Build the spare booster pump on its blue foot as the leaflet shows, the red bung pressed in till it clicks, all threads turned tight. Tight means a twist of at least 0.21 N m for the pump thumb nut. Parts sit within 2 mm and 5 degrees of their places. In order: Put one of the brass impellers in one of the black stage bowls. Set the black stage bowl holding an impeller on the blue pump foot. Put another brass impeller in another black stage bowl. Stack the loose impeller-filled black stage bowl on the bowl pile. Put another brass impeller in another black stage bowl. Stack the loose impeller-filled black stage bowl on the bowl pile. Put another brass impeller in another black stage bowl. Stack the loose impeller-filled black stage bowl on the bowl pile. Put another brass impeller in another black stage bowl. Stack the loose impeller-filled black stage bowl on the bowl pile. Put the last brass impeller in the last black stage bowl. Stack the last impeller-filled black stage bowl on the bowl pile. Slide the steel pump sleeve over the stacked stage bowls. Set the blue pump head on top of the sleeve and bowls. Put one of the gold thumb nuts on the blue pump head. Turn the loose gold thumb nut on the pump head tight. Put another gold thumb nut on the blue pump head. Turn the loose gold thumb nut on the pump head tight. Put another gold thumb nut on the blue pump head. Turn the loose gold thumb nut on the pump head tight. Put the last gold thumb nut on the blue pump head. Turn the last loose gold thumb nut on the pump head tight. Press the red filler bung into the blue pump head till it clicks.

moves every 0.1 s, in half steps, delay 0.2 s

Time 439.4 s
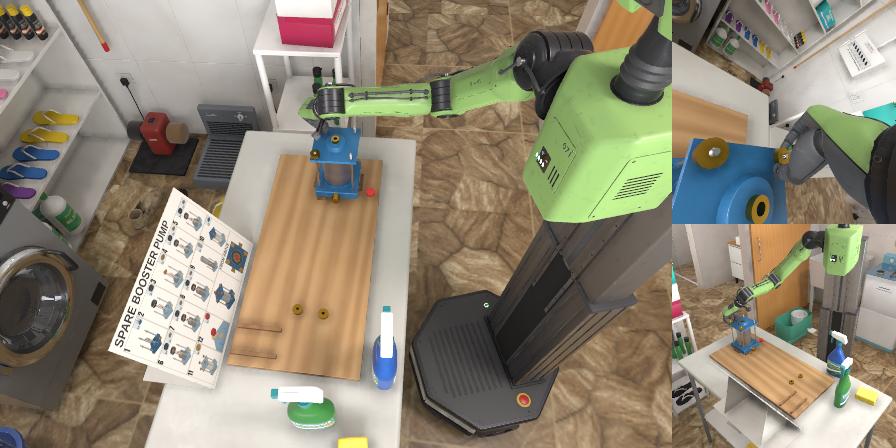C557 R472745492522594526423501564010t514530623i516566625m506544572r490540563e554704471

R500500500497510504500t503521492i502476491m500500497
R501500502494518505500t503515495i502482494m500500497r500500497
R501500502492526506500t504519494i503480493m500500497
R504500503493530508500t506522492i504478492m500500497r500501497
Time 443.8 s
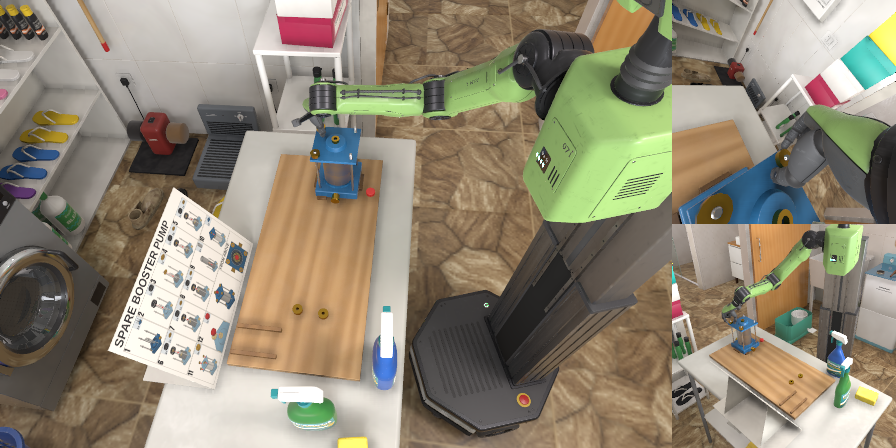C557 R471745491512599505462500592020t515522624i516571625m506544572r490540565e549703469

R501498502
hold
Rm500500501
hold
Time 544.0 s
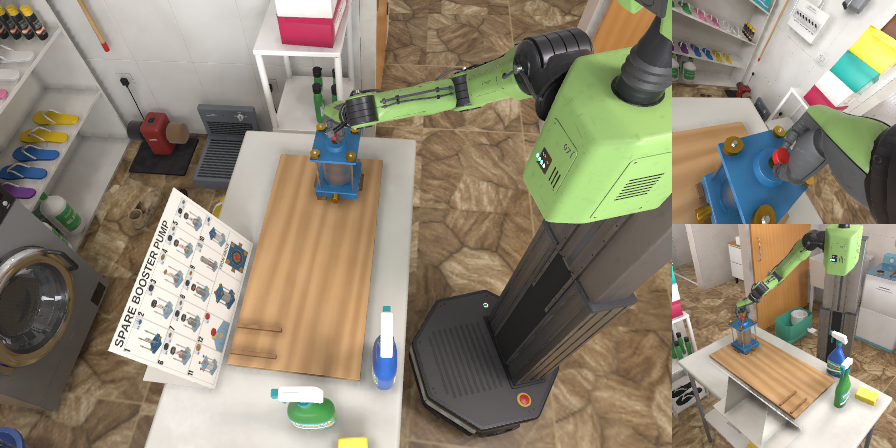C557 R483739478495599510454489588012t514529624i516565625m507545563r489543555e567704476

R496500497
R499500498500498500500
R501502497
R504502498500500500500
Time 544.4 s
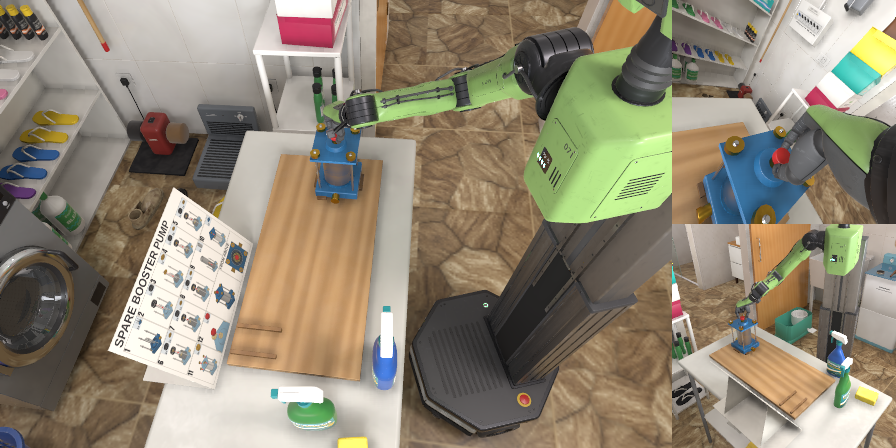C557 R483739477495599510452489587012t515529624i515566625m507545563r489543555e567704476

R504502500500502500500
R504500503500504500500
R502500504
R497500504500502500500
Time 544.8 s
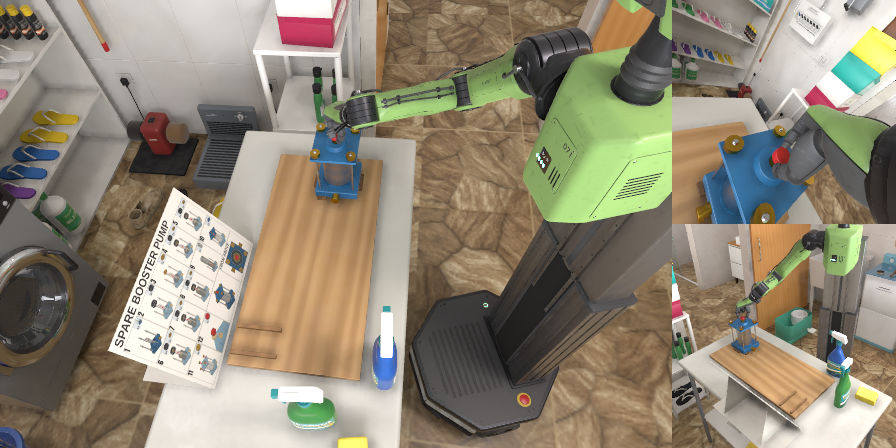C557 R483739478495599510453489588012t516529624i516566625m507545563r489543555e567704477

R496502504
R495502503
R496502500500498500500
R497502499500496500500
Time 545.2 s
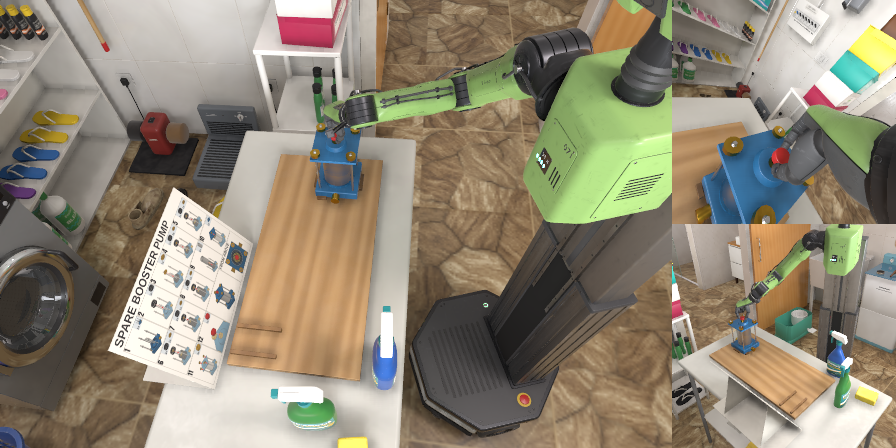C557 R483739478495599510454489588012t516528624i516565625m507545563r489543555e567704476

hold
R500500500
R502502499
hold
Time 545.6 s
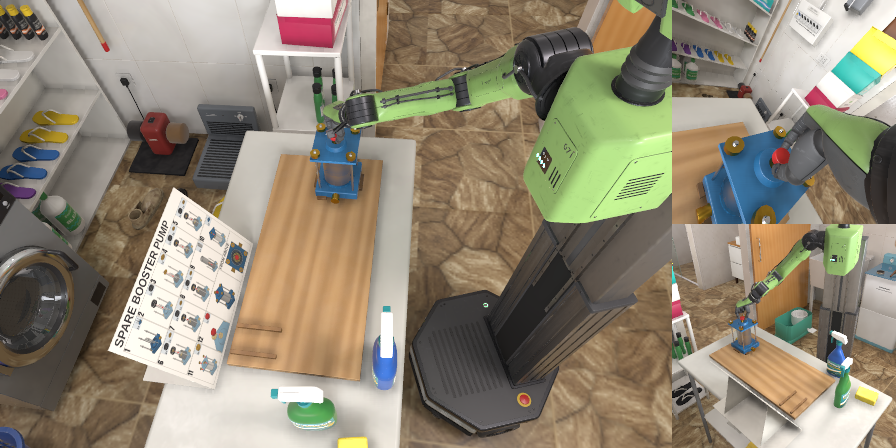C557 R483739478495599510453489587012t516528624i516565625m507545563r489543555e567704476

hold
R500502500
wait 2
R501504502t501518495i502484495
R502506504t501519495
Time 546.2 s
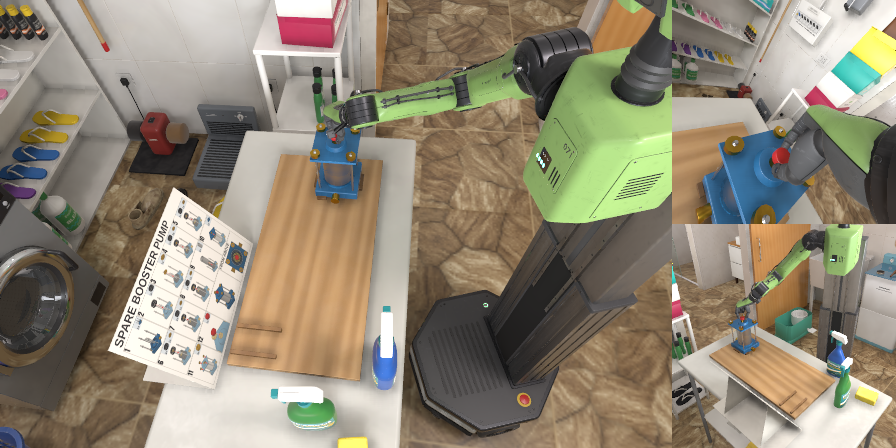C557 R483739478495599510453489587012t516529624i516565625m507545563r489543555e567704476

R504508503500502500500i502483495
R503508505
hold
hold
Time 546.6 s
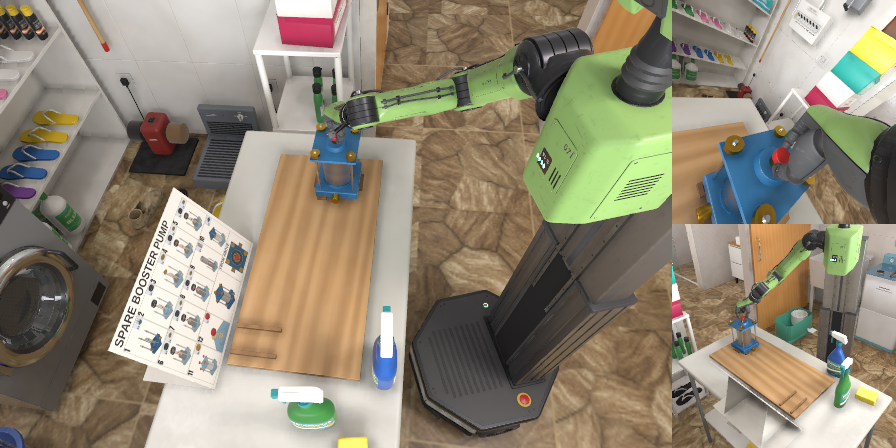C557 R483739478494599510453489588011t516529624i515565625m507545563r489543555e567704477

R503508505499502498500
R505510509
R505512509499502498500
R505512509499502498500
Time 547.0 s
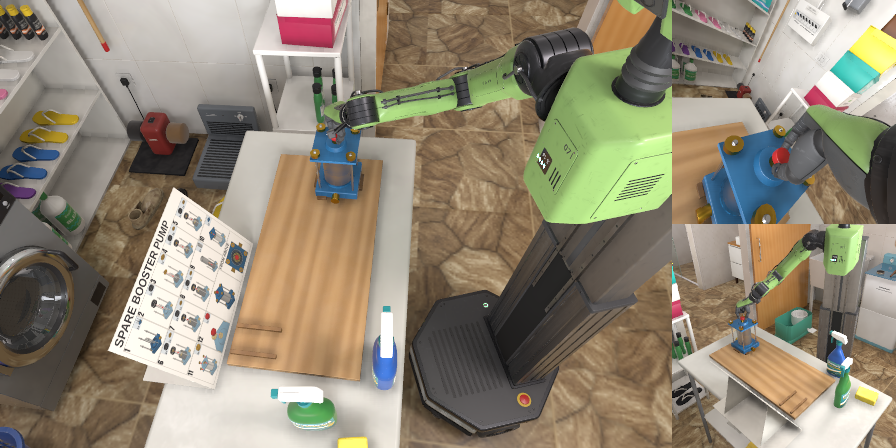C557 R483739478494599510454489588012t516529624i515565625m507545563r489543555e567704477

hold
hold
R503512510499502498500
R504514512
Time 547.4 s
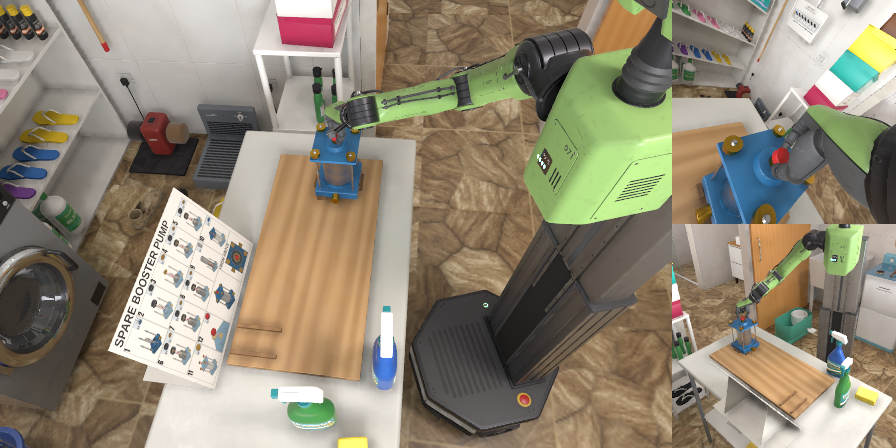C557 R483739478494599510454489588012t516528625i515564625m507545563r489543555e568704477

R502514513
R502514513501502497500
hold
Rt499521493i502487495
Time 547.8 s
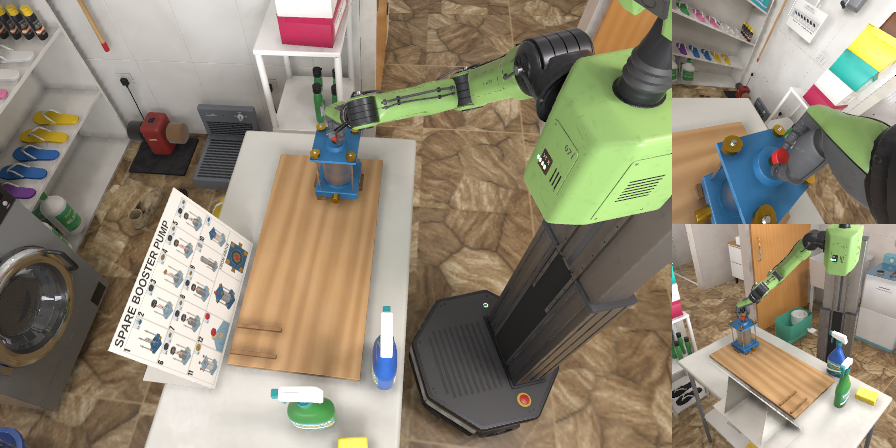C557 R483740478494599510455488588012t517527625i515563624m507545563r489543555e568704477

R501514511499502498500
hold
R503512510
R501506506501500497500
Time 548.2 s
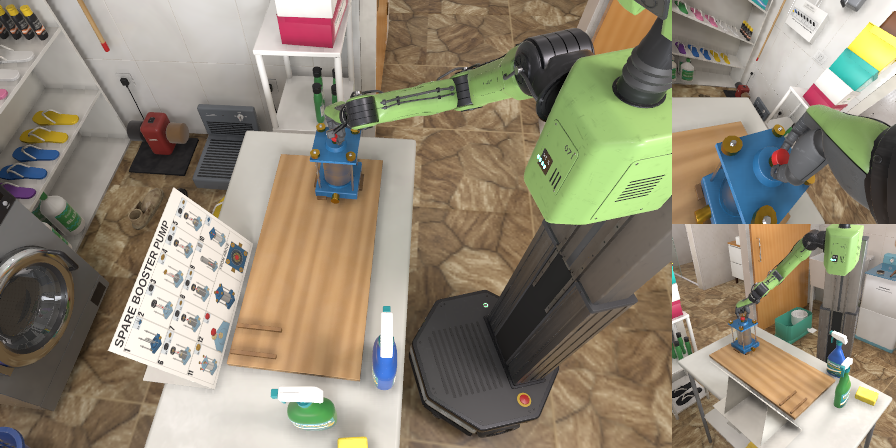C557 R483740478494599510455489589013t516526625i516562623m507545563r489543555e567704477

R501502502
R500498500
R501492497
R501488497
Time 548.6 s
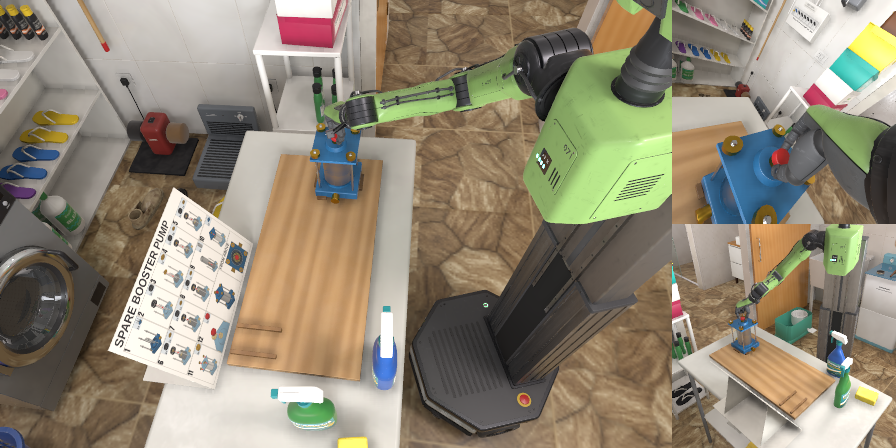C557 R483740478495599509455489589012t516527624i515563623m507545563r489543555e567704476

R501484497500504500500
R500486500
R499490498500504500500
hold
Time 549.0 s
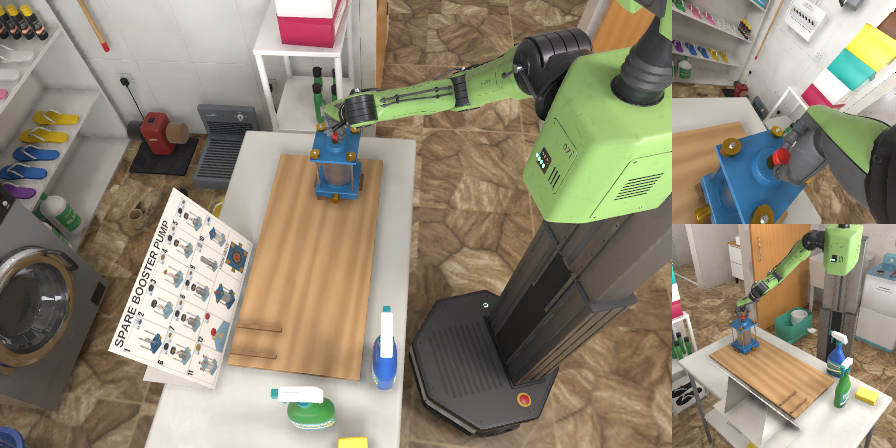C557 R483737478495599510457489590012t513528624i515565624m507545563r489543555e566704476

R500498500
hold
Rt504520494i503484496
hold
hold
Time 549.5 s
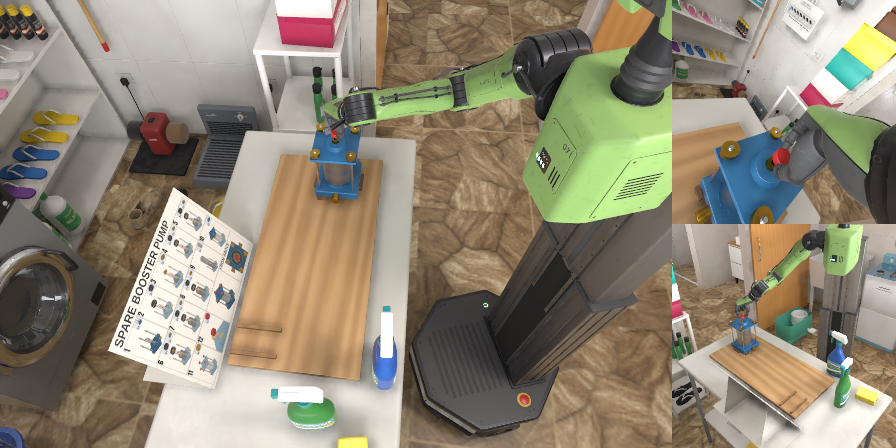C557 R483736478495599510458489590012t513528624i515565624m507545563r489543555e565704476

hold
R489494483496494497500
R476488465496488496500
R459480442492480493500
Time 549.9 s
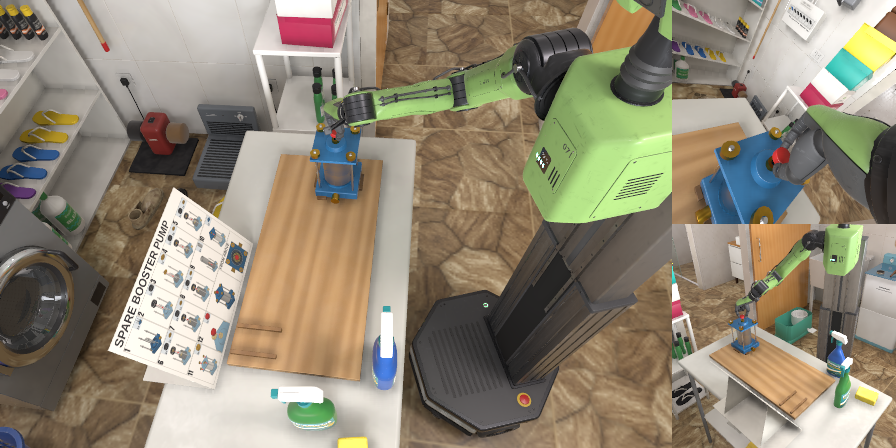C557 R483736478496599510458490590011t515530624i516566625m507545563r489543555e564704475

R450470427489474492500
R445462418489468492500
R447456417490466494500
R450454420491468496500
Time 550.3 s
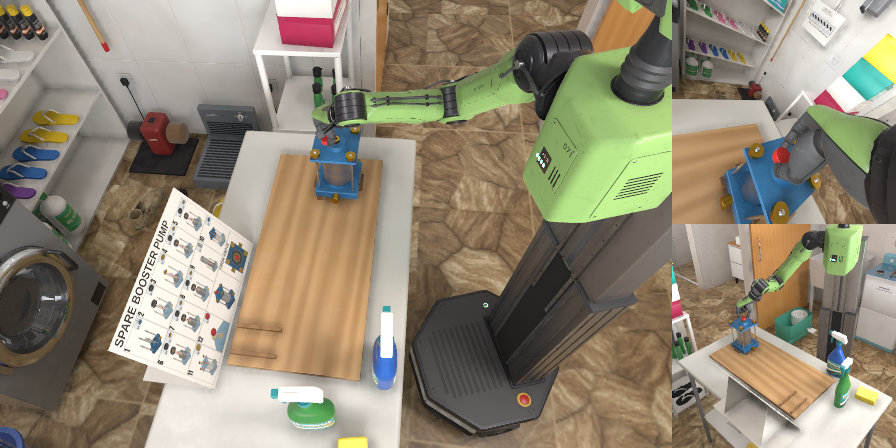C557 R476732467499600503446497584011t515530624i516566625m507545563r489543555e557708467

R456452426492470497500
R468462442495476498500
R478474462497482499500
R490486480t503518495i502482494
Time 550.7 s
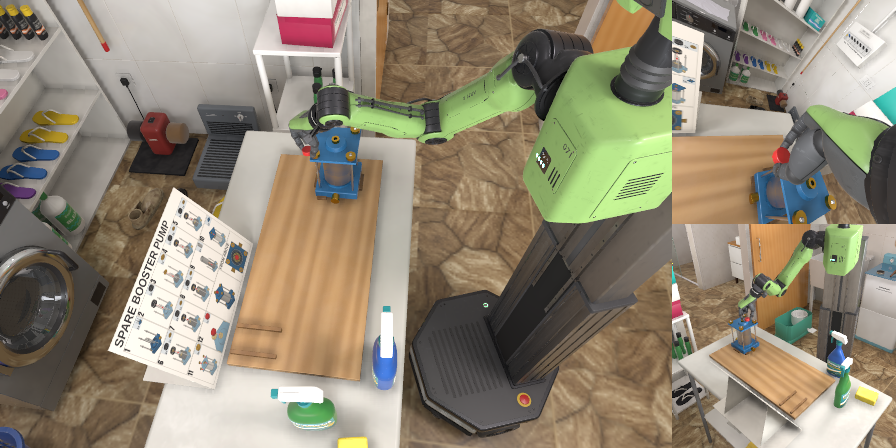C557 R464721448503600497426504567011t515530624i516566625m507545563r489543555e542709452

hold
hold
hold
B500500499
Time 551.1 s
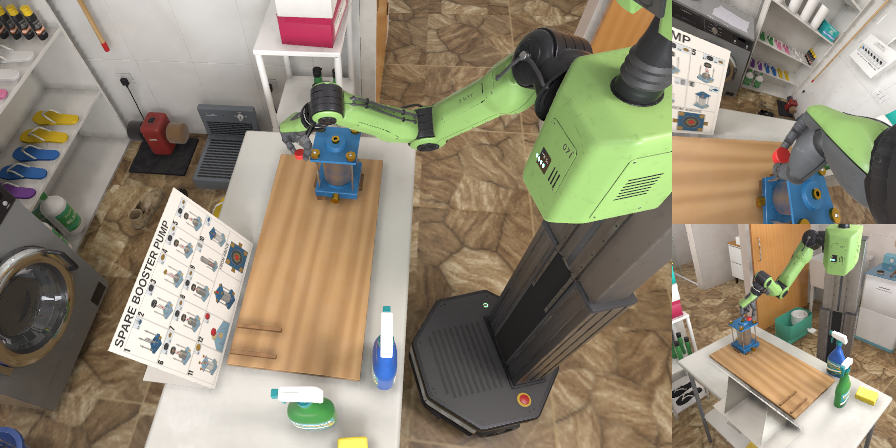C557 R463718444504600497422505562011t515530624i516566625m507545563r489543555e540708450

B500500491
B500500476
R501500502 B500500459
R502500504 B500500445
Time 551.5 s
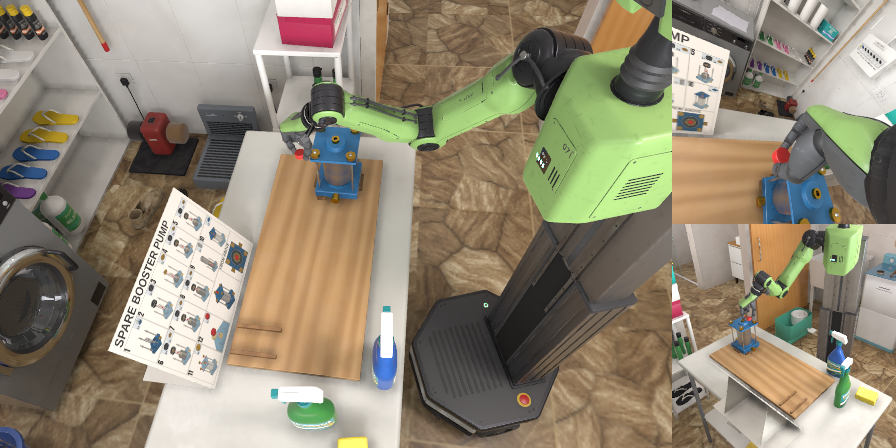C557 R463719447504600497423505564011t515529624i516566625m507545563r489543555e542708452

R502500504 B500500436
B500500432
R502500499 B500500433
B500500439
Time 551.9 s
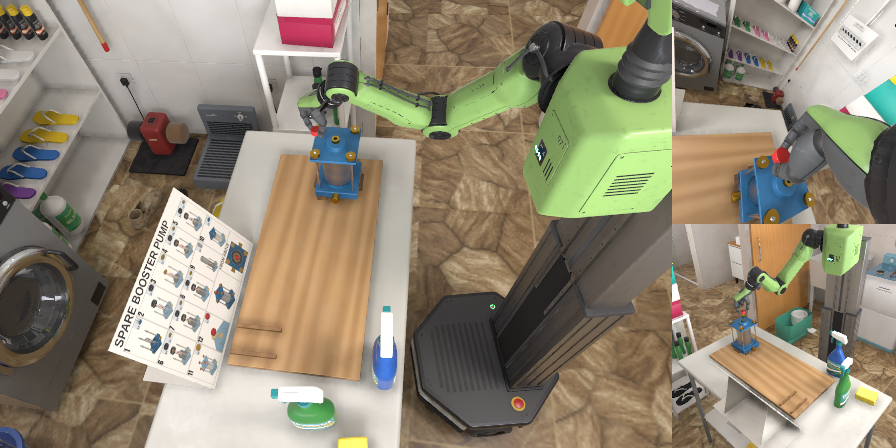C557 R476719471503600496435505576011t515530624i516566625m507545563r489543555e555708463

B500500449
B500500463
R499500498 B500500480
R496500497
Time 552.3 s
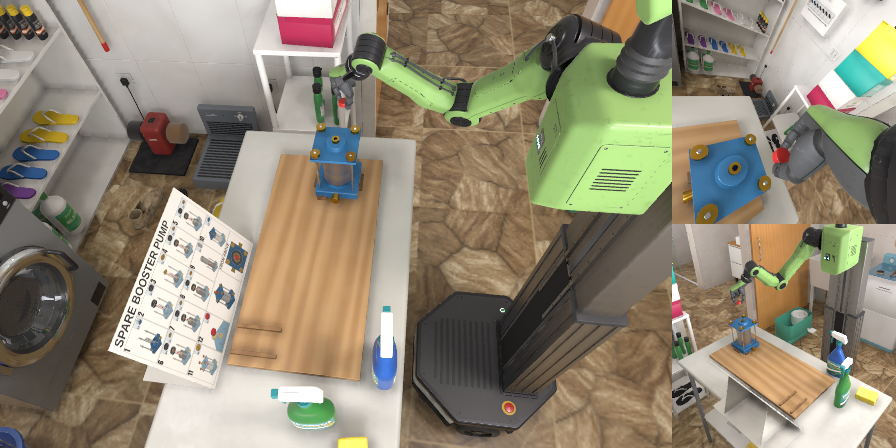C557 R492719490503600496448505585011t515530624i516566625m507545563r489543555e566708469

hold
hold
hold
hold
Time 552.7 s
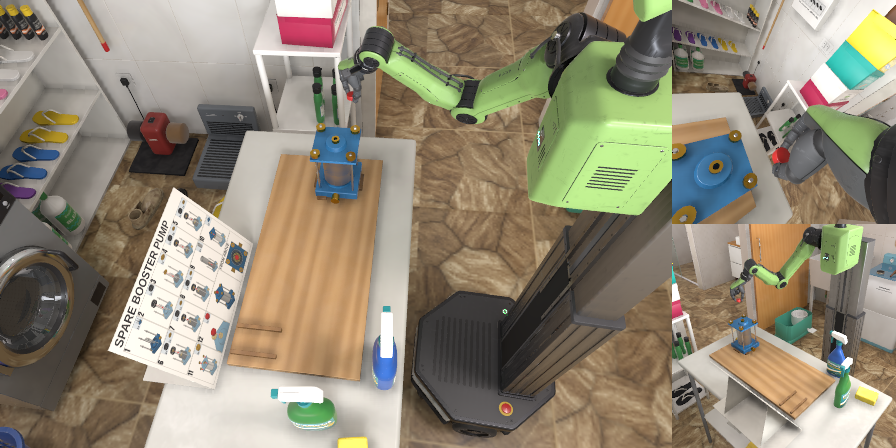C557 R495719494502600495451505587011t515530624i516566625m507545563r489543555e569708471

hold
hold
hold
hold
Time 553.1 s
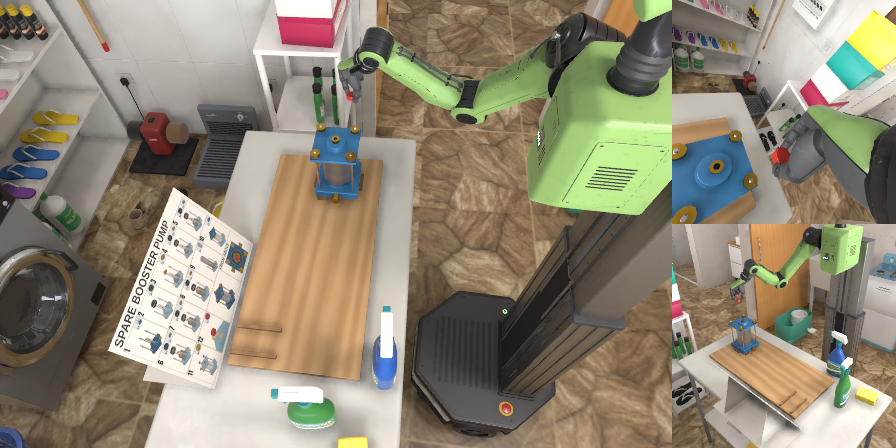C557 R495719494502600495451505587011t515530624i516566625m507545563r489543555e569708471

hold
R494508492500494500500
R485520483500488500500
R474534471499478498500
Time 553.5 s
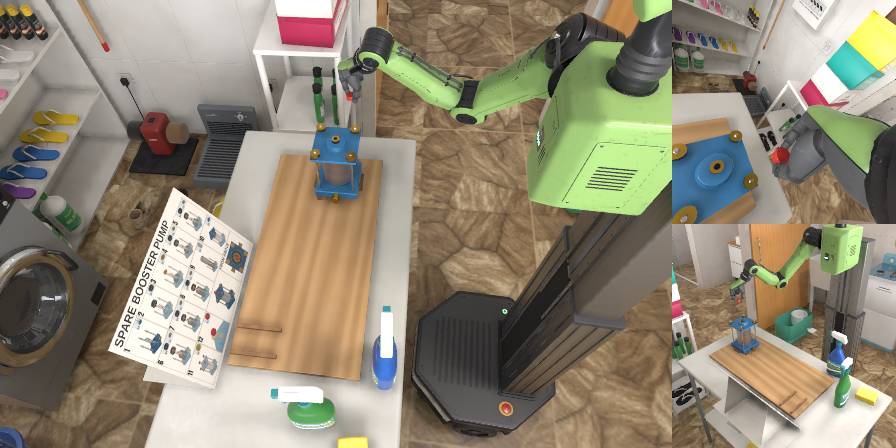C557 R495719494502600496450505587011t515530624i516566625m507545563r489543555e569708471

R465544462499470498500
R460550453500466500500
R461550450501466502500
R468542454501472502500
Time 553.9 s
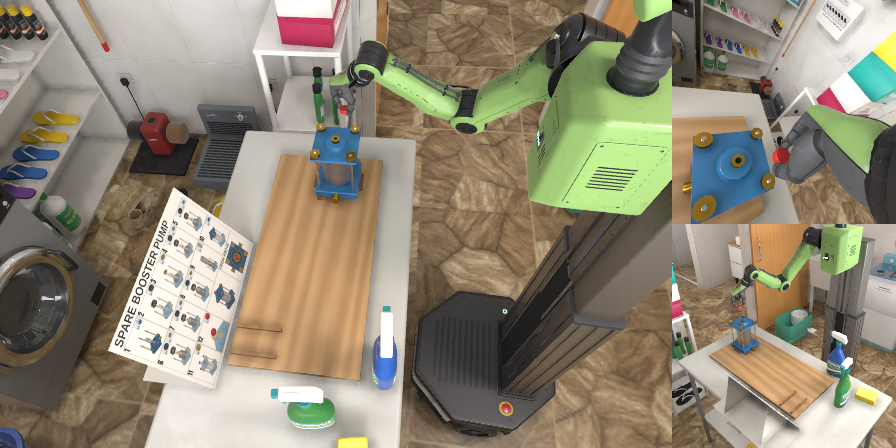C557 R489727487504600495435506576011t515530624i516566625m507545563r489543555e568711465

R477532463501478502500
R486520476501486502500
R493512486
R497504495501498502500
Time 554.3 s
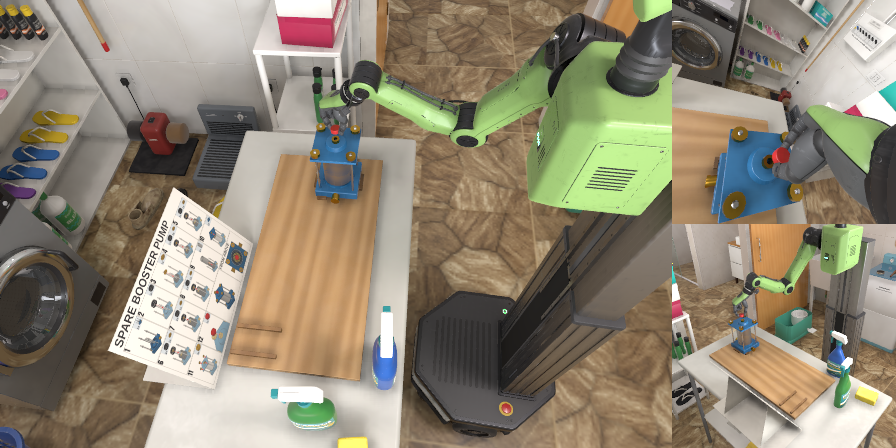C557 R483735479504600496422506562011t515530624i516566625m507545563r489543555e568715457

hold
R499500498500500500500
hold
hold
hold
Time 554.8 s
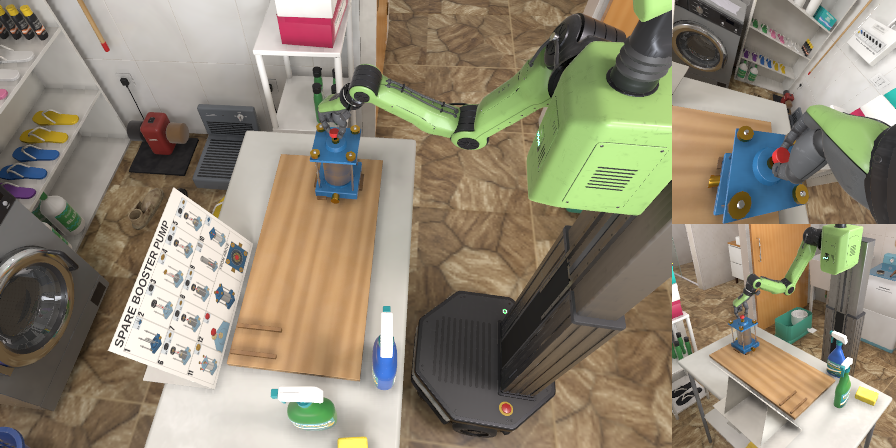C557 R483736478504600496420505560011t515530624i516566625m507545563r489543555e568715456

R500500500503496501500
R502502499505492502500
R502506499505490502500
R501506497508488503500
R501508497505490502500
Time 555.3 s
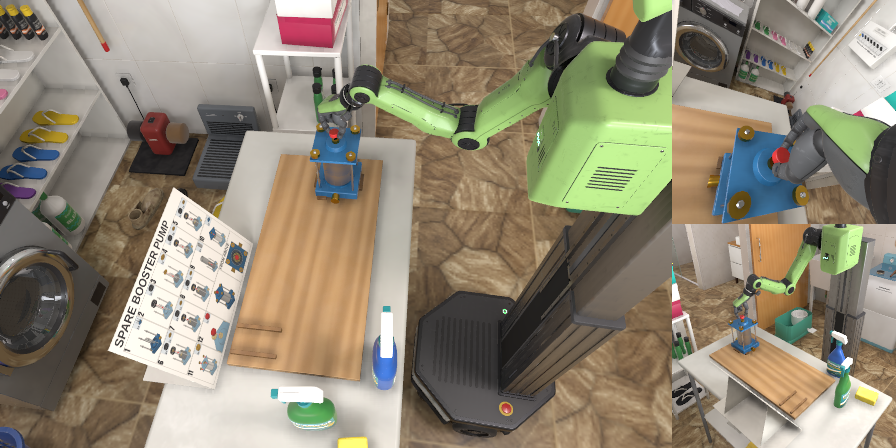C557 R483736478503600498419504558011t515530624i516566625m507545563r489543555e569716456

R501510497503494501500
R500510500
R500508500501498502500
hold
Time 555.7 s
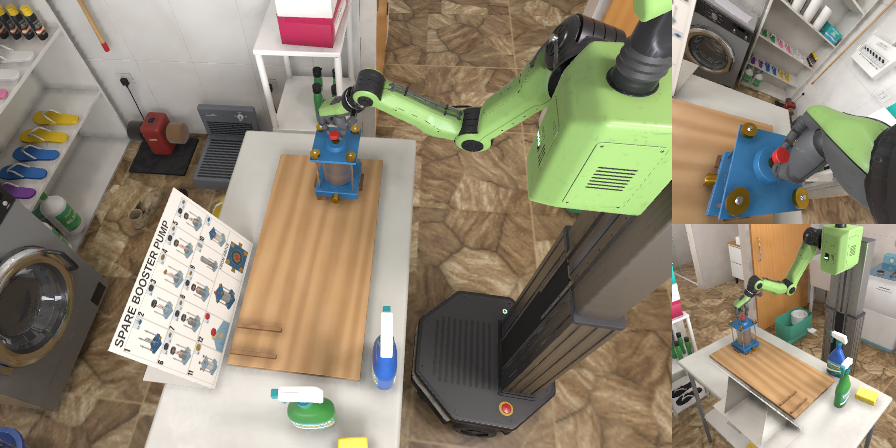C557 R483738478502600502415501553011t515530624i516566625m507545563r489543555e571717455

hold
R500504500499500498500
R500504500
hold
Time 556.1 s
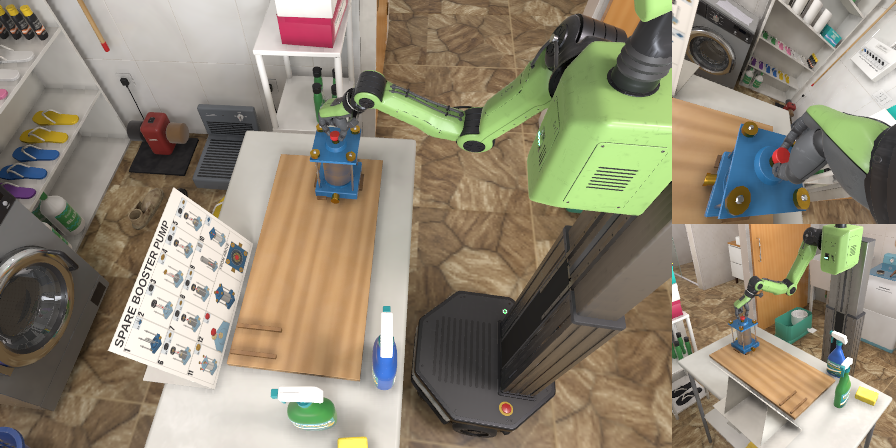C557 R483739478501600503415499552011t515529624i516566625m507545563r489543555e571717455

hold
R501506502
R501508502
R501508502
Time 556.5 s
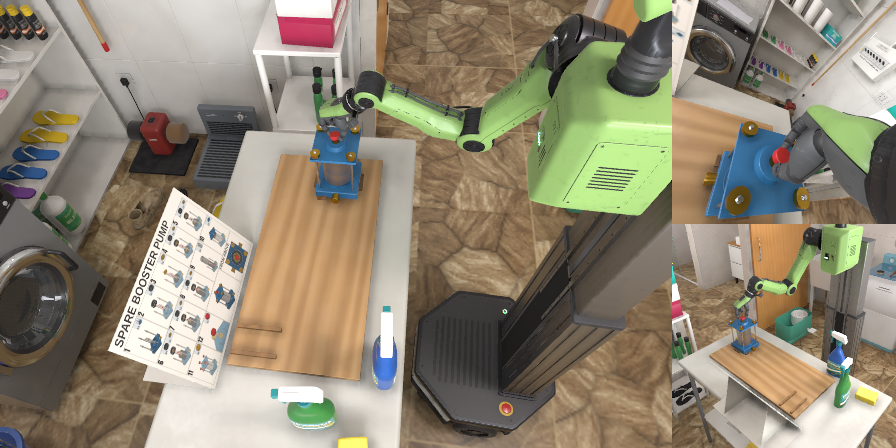C557 R483739478502600503415500552011t515529624i516566625m507545563r489543555e571717455

hold
hold
R501510502
R502512504499502498500
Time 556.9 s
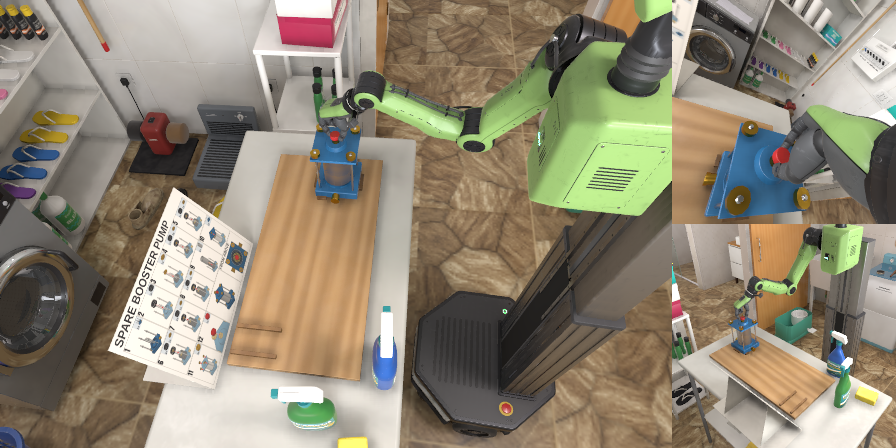C557 R483739478501600503415500552011t515529624i516566625m507545563r489543555e571717455

Rt503519494i502483495
hold
hold
R501514502500500500500
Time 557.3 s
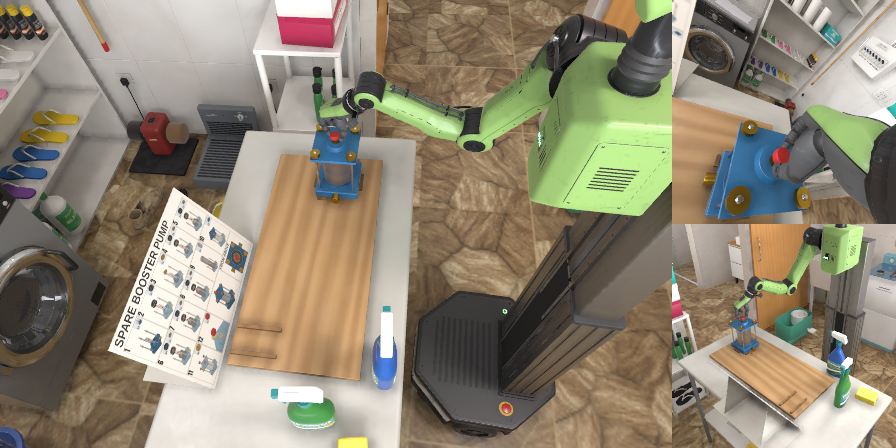C557 R483739478502600503415500553011t515529624i515566625m507545563r489543555e571717455

R501516502
hold
hold
R500516500
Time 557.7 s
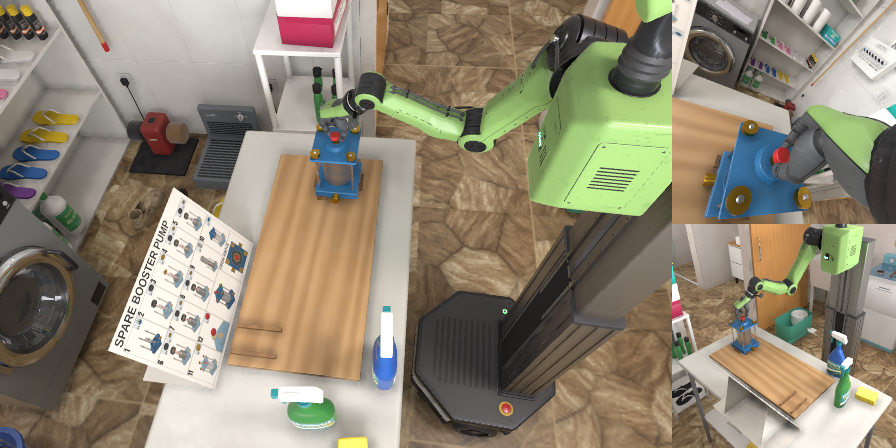C557 R483740478501600503415499552011t515529624i515566625m507545563r489543555e572717455

R500520500499498498500
hold
hold
R501520502
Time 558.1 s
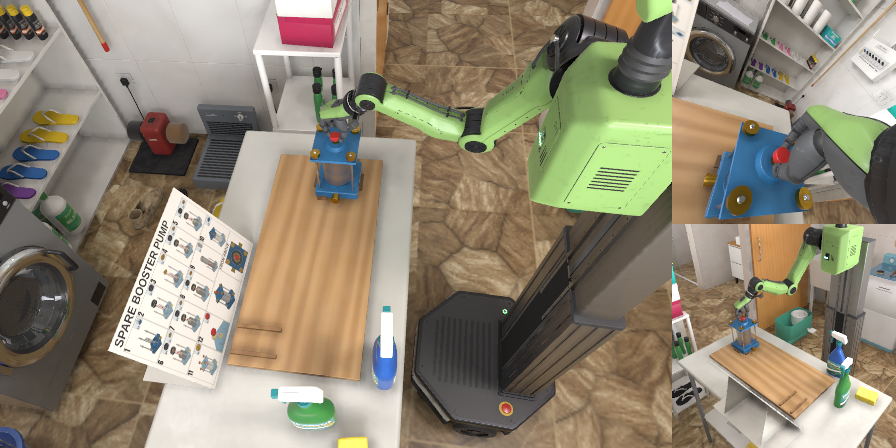C557 R483740478500600503414498552011t515529624i515566625m507545563r489543555e572717455

R501522502
hold
hold
hold
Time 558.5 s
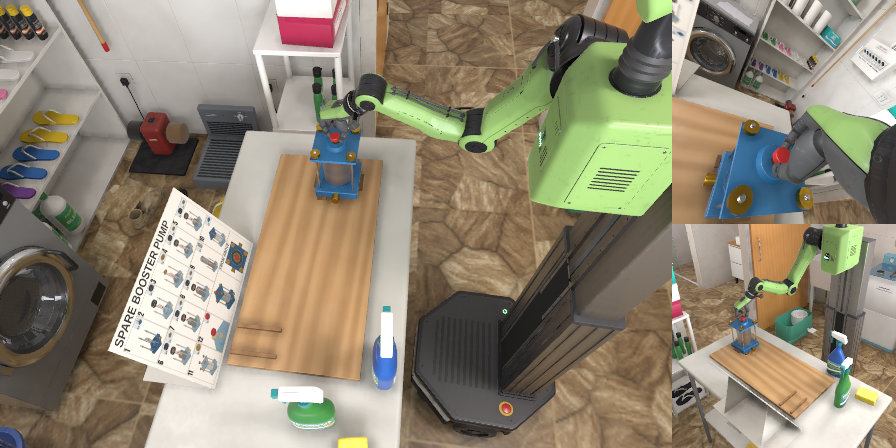C557 R483741478500600503414499552011t515529624i515566625m507545563r489543555e572717455

R500506500
R500498500
R500494500
R500492500499502498500
R499492498
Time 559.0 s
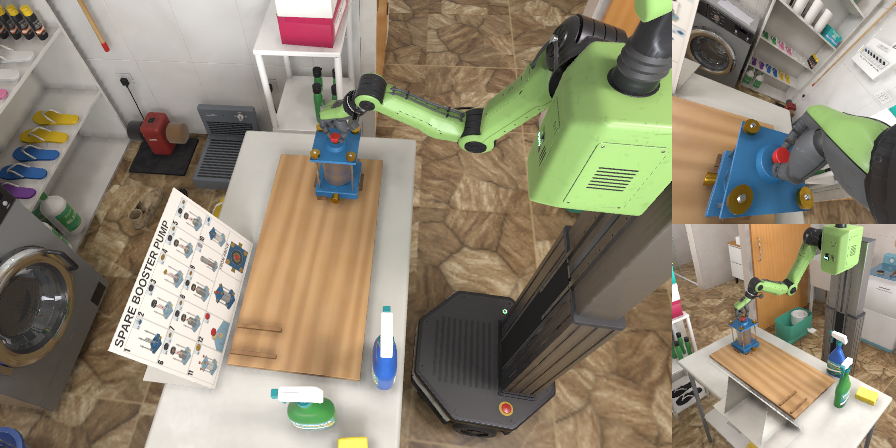C557 R483740478501600503414499552011t516529624i515566625m507545563r489543555e572717455

R499492498500500500500
hold
hold
R502498499
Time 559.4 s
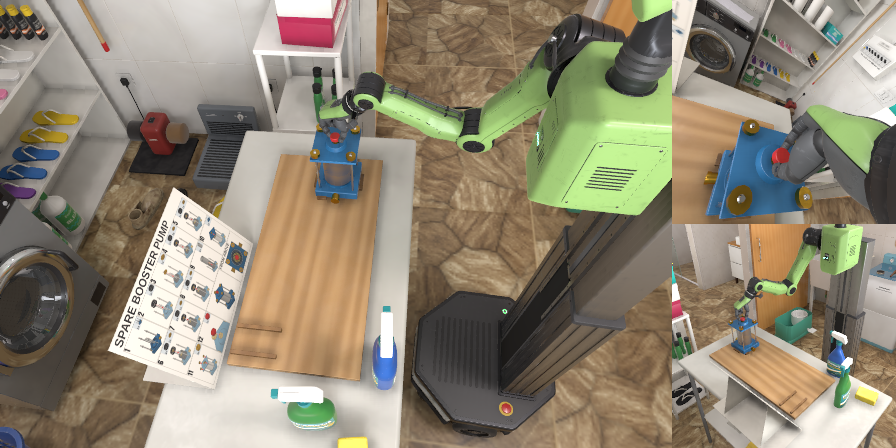C557 R483740478502600503415501552011t516529624i515566625m507545563r489543555e572717455

hold
R502498499
hold
hold
